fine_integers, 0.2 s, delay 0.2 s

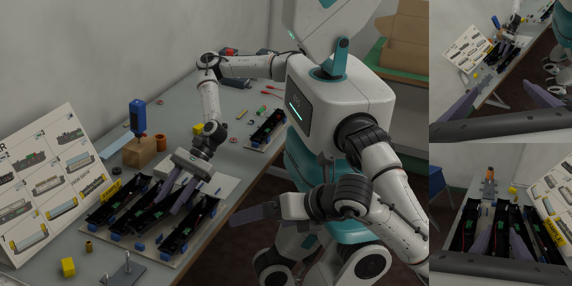R 508 -8 52, 64 48 -60, 66 -75 10, 49. L 350 381 288, 41 -62 -67, -91 -24 -34, 128. Base. Camera 641 1219 1009, -18 -84 -52, -98 20 3
50799,-782,5156,-24273,-9885,-12629,4933,35021,38082,28767,20066,-17993,11670,12800,0,0,0

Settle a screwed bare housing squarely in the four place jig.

50809,-631,6593,-24102,-9966,-12483,4344,35016,38082,28770,20067,-17994,11668,12800,-8,5,-1
